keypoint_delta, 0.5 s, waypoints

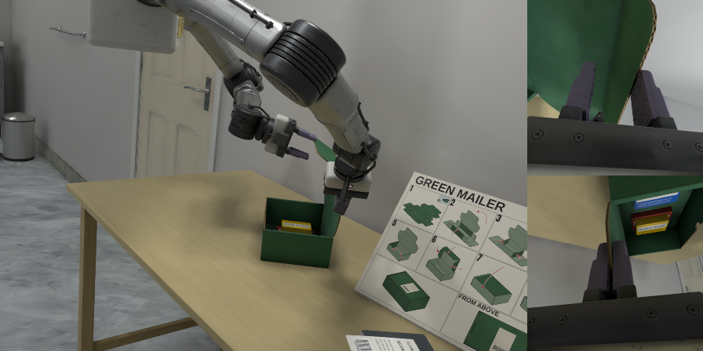R 217 363 1136, 2 87 50, -100 0 4, 2. L 148 284 1338, 97 25 -4, 25 -97 -1, 41. Base. Camera 542, 3 27 96, 99 -11 0

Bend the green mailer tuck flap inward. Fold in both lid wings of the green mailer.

R500500500495500501504500500 L514437577473605474425579469 B500500500
